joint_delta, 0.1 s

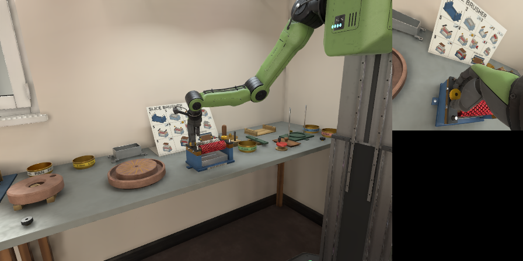R joints 14 30 74 -97 102, 431 -474 124, 4 11 -99, -38 -92 -12, 27, tips 15 26 125, 25 68 125, 6 67 125, -10 42 57. Torso joints 893. Base. Camera 829 452 438, -40 -88 -25, -90 42 -5

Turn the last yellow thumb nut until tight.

R440516569576378505t500498500i500502500m500503500r500500500 B500500500
